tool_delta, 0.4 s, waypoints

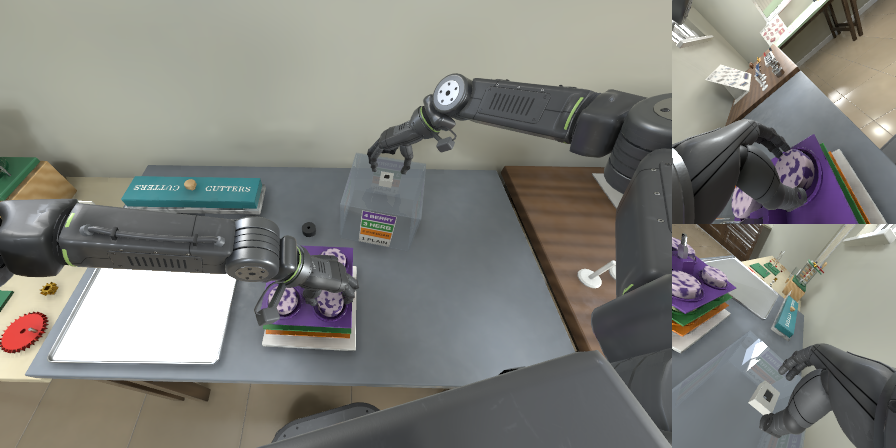R 122 466 507, 0 100 0, -97 0 23, 53, tips 13 7 105, 20 72 106, 6 72 105, -8 34 55, -18 33 50. L -11 512 210, 0 100 0, -99 0 -16, 48, tips 13 -9 105, 20 -69 106, 5 -69 105, -8 -34 51, -18 -34 47. Base. Camera 655, 0 80 60, 100 0 0

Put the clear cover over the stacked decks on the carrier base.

R500500500500500500501t500500500i500500500m500500500r500500500l500500500 L462526456500500491526t500513500i500487500m500487500r500501502l500501502 B500500500
